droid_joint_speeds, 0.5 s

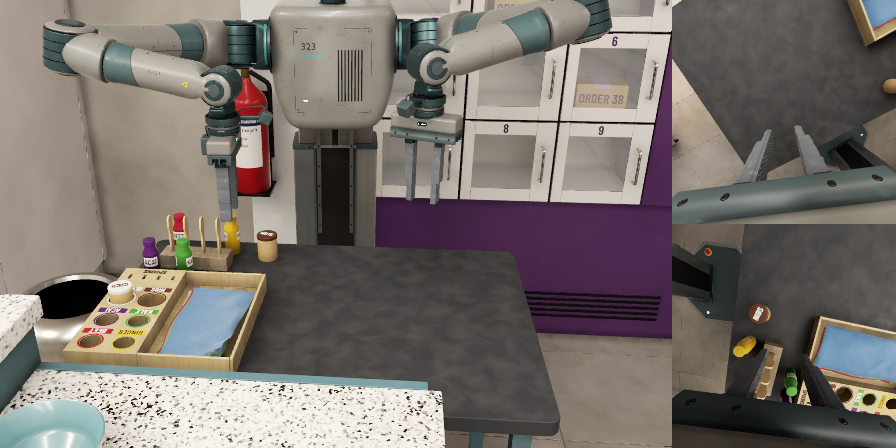R joints 101 47 -105 127 92 -80 -10, 484 -210 149, 0 0 -100, 100 -2 0, 58. L joints 111 40 -111 118 -79 76 48, 529 186 199, 1 -1 -100, -43 -91 0, 38. Torso joints 718. Base. Camera 1843 41 731, -91 -2 -41, -2 100 -1

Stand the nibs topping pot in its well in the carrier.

[-0.09, -0.24, -0.04, 0.23, -0.16, 0.07, 0.84, 0.54, 0.00, 0.00, 0.00, 0.00, 0.00, 0.00, 0.00, 0.70, 0.002, 0.000, 0.000, 0.000]
